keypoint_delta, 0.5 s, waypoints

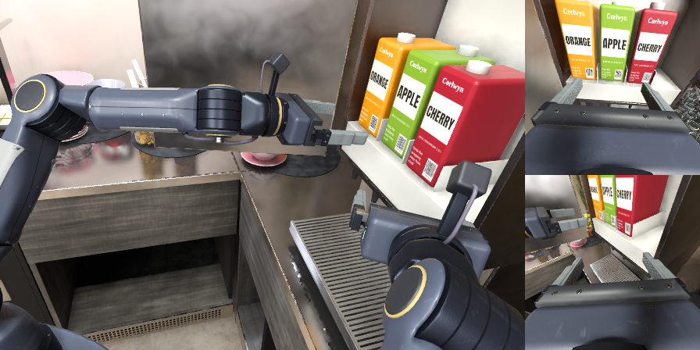R 210 274 346, 28 29 91, 96 0 -29, 110. L 163 256 564, 95 14 28, 28 0 -96, 110. Camera 688, 4 56 83, 100 -8 0

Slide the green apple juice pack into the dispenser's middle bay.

R500499501500502498500502498 L498499498499501507500502497
